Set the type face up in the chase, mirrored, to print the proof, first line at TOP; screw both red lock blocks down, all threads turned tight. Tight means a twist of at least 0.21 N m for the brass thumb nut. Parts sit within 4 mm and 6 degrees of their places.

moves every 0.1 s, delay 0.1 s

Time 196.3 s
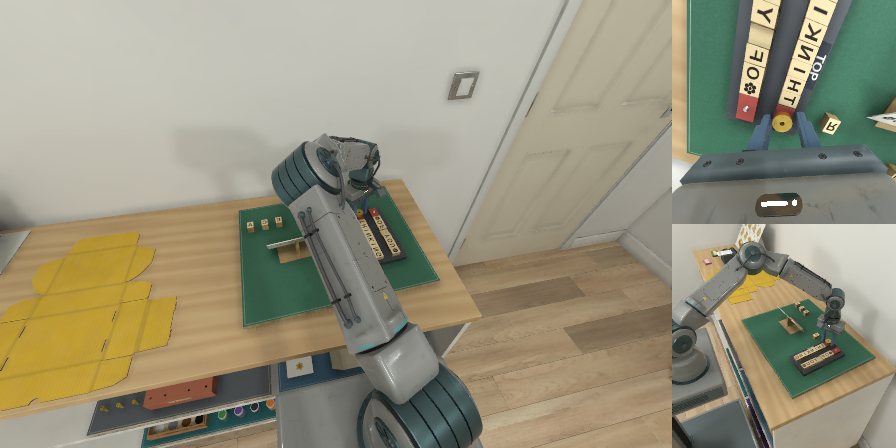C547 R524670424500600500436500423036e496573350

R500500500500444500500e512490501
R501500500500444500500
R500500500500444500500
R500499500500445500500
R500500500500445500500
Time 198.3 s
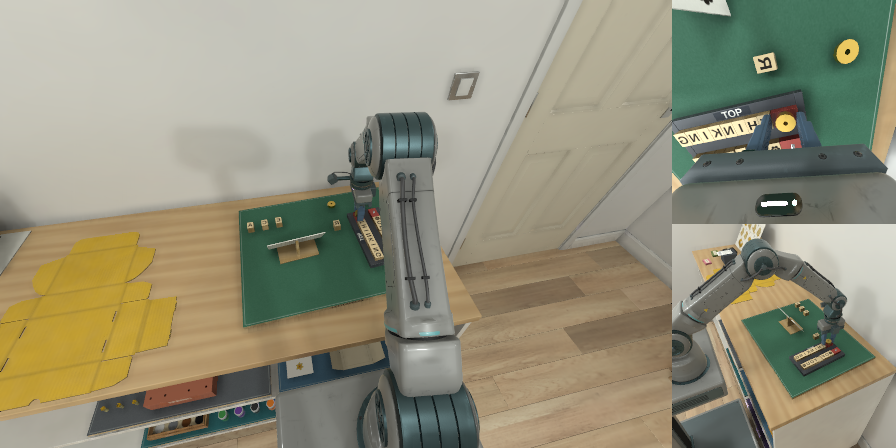C547 R524670424500600500466500594036e532561352

R500500500500468500500
R500500499500489500500
hold
R500500500
R500500500500504500488
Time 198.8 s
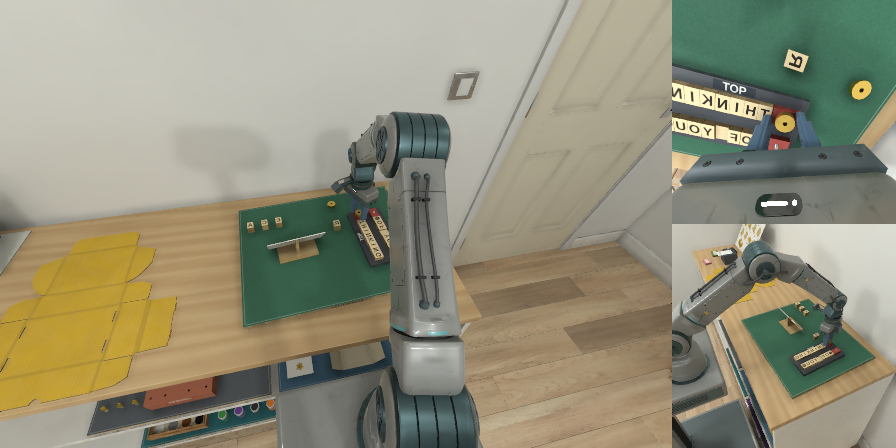C547 R524670424500600500441500581036e535561352

R500500500500523500500
R500500500500544500500e482499498
R500500499500554500500
R501500499500556500500
R501500499500556500495
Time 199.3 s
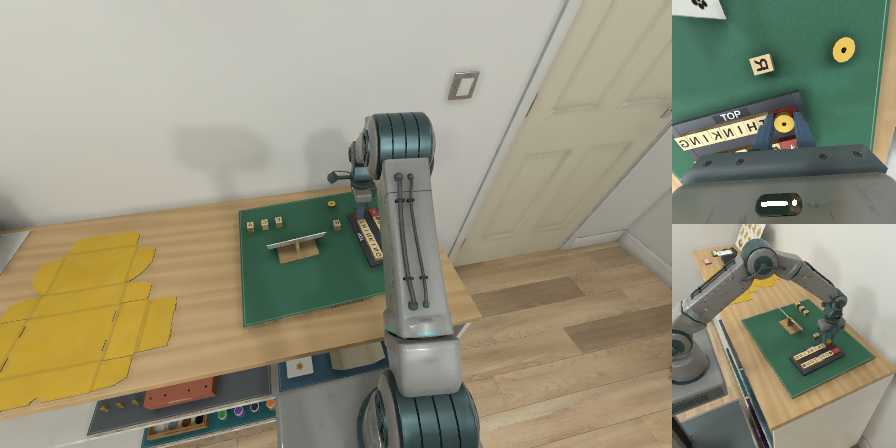C547 R524670424500600500511500599027e527561351

R501500498500557500500
R501500498500557500500
R500500498499556500500
R499500498499556500500
R499500499500556500500e478505498
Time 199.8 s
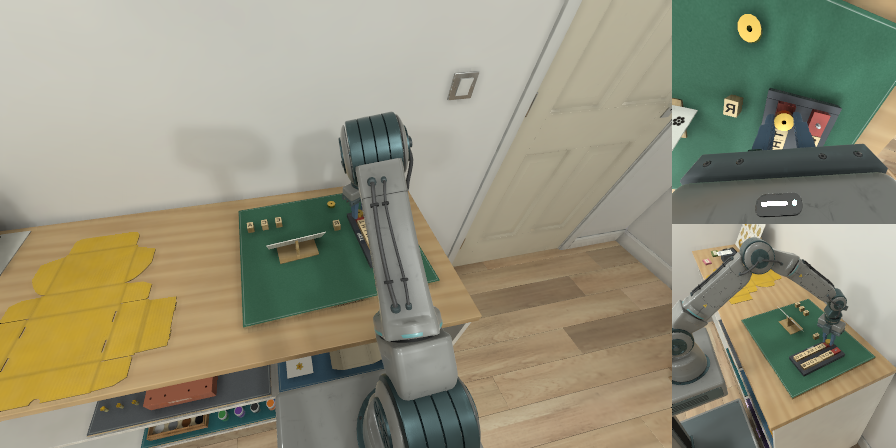C547 R524670424500600500592500540025e518562351

R498500499500556500500
R499500499500556500500
R499500499500556500500
R499500499500556500500
R499500499500556501500
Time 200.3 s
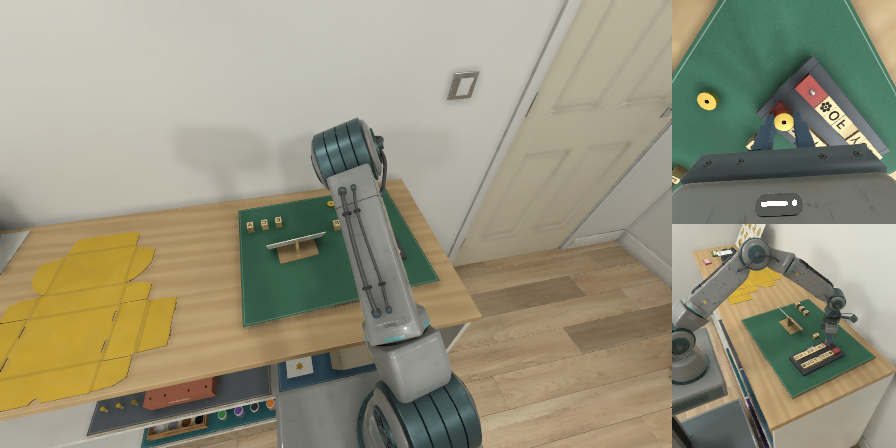C547 R524670424500600500581500441025e508565350

R499500499500556501500
R499500499500556500500e481510499
R499500498500555500500
R499500498500555500500
R499500498500556501500
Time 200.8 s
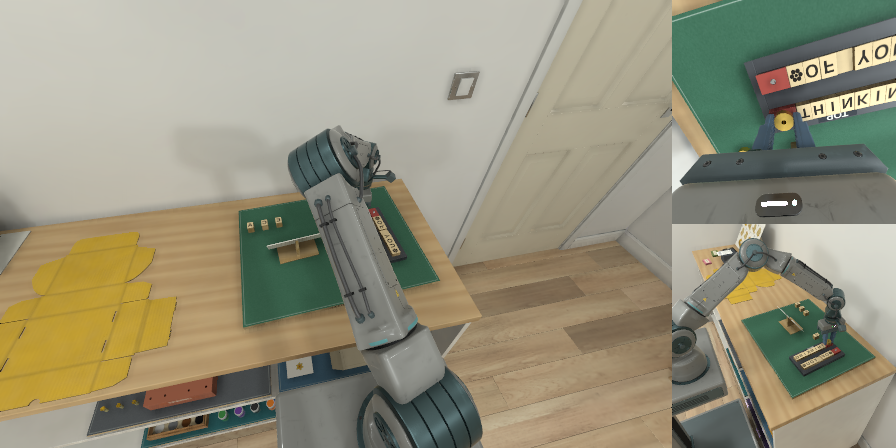C547 R524670424500600500490500400025e499570350

R499500498500556501500
R500500498499556500500e484513499
R500500498499556500500
R499500498499556500500
R499500497500556500500
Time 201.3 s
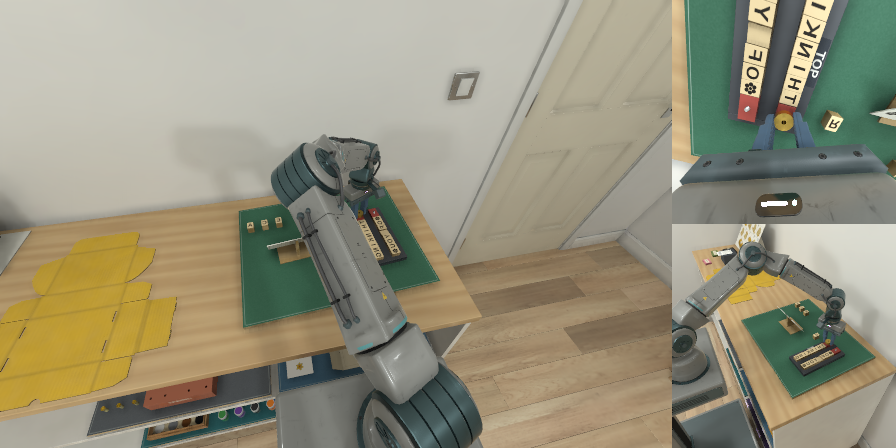C547 R524671424500600500409500459025e492577350

R499500497500552500510
R499500497499533500500e492509500
hold
hold
R501500501500496500500
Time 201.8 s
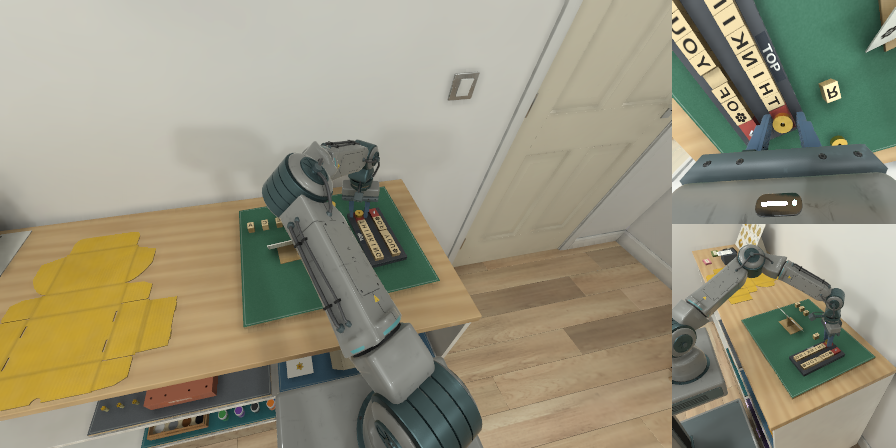C547 R524671424500600500400500507035e489580349

R501500500500477500500
R500500500500456500500
R500499500500446500500e510489500
R501499500500445500500
R500500500500444500500
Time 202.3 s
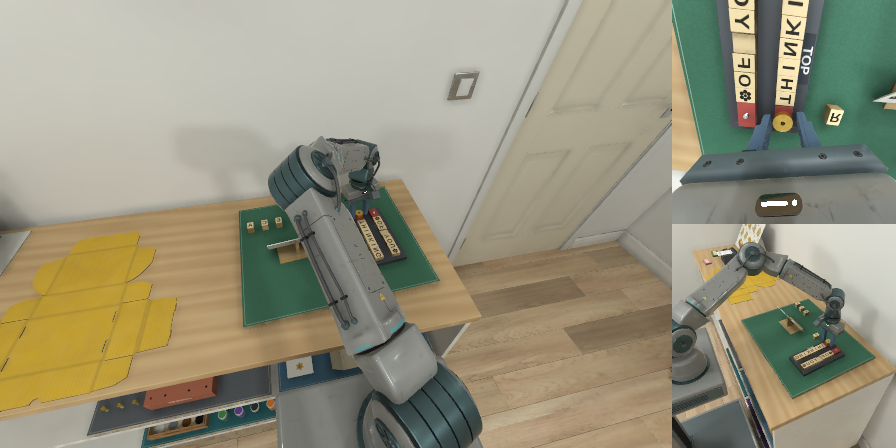C547 R524671424500600500422500438035e494575350

R500500500500444500500
R500500500500444500500e512491501
R500500500500445500500
R500500500500445500500
R500499500500444500500
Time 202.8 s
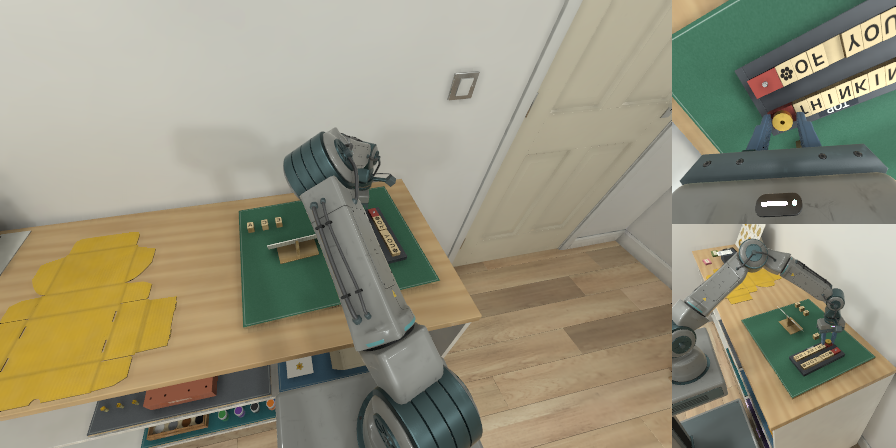C547 R524671424500600500514500401035e501569350

R500499500500444500500
R500500500499444500500
R500500500500445500500
R500500500500445500500e514493500
R500500499500444500500
